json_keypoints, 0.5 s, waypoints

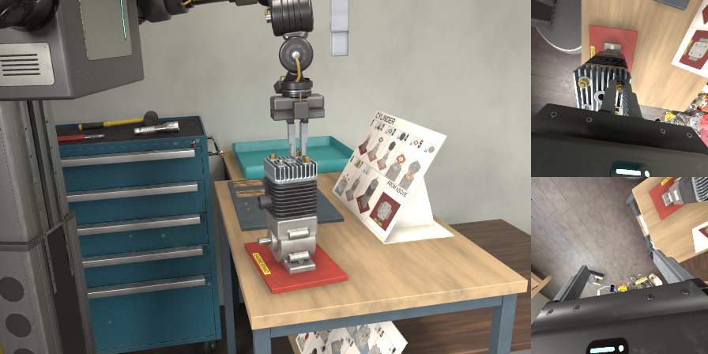R 585 -294 498, 0 0 -100, 0 100 0, 110. L 506 74 262, 0 0 -100, 96 28 0, 12. Base. Camera 567 -980 518, -12 95 -29, 99 12 -4
{"right": {"points": [584.8, -293.6, 617.6, 584.8, -358.6, 497.6, 584.8, -228.6, 497.6]}, "left": {"points": [506.3, 73.6, 382.4, 521.7, 78.4, 262.4, 491.0, 69.5, 262.4]}, "base": [0.0, 0.0, 0.000]}

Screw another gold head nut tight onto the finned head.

{"right": {"points": [585.0, -293.4, 617.4, 585.0, -358.3, 497.4, 585.1, -228.3, 497.5]}, "left": {"points": [507.2, 74.2, 382.2, 517.6, 64.9, 262.2, 496.8, 84.0, 262.2]}, "base": [0.2, 0.0, 0.000]}
